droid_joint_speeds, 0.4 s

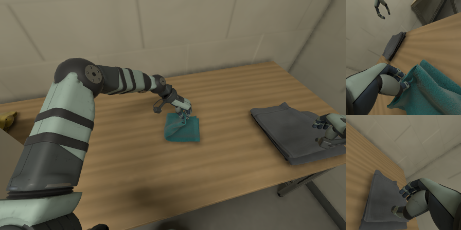R joints 159 33 -3 117 7 13 -31, 545 -323 219, 25 -1 -97, 97 1 25, 33, tips 12 16 104, 17 62 105, 3 62 105, -11 63 102. L joints 113 19 22 72 -16 -36 -74, 593 118 88, 2 -5 -100, -27 96 -5, 0, tips 15 -38 102, 19 -52 106, 3 -47 105, -11 -42 102. Torso joints 709. Base. Head 17 49. Camera 130 23 639, 63 20 -75, 30 -96 0

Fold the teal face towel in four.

[0.00, 0.00, 0.00, 0.00, 0.00, 0.00, 0.00, 0.59, 0.000, 0.000, 0.000, 0.000, 0.000, 0.000, 0.000, 0.000, 0.000, 0.000, 0.000, 0.000, -0.18, -0.12, 0.06, -0.11, 0.01, 0.14, 0.04, 1.00, 0.000, 0.000, 0.000, 0.000, 0.000, 0.000, 0.000, 0.000, 0.000, 0.000, 0.000, 0.000, 0.000, 0.000, 0.000, 0.000, 0.00, 0.00]
